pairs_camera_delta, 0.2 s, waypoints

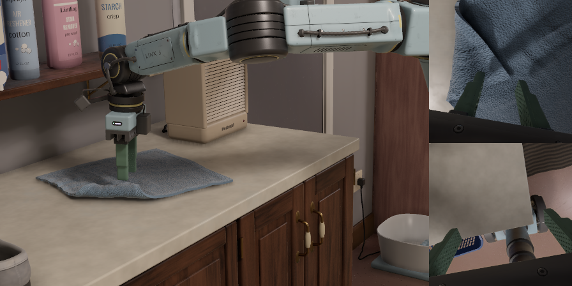R 186 -218 1663, 4 96 27, 59 -23 77, 110. L -170 52 1389, -2 96 27, 18 -27 95, 42. Camera 1294, -4 -96 -27

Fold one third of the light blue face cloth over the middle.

L: position x=+0 y=+4 z=+2
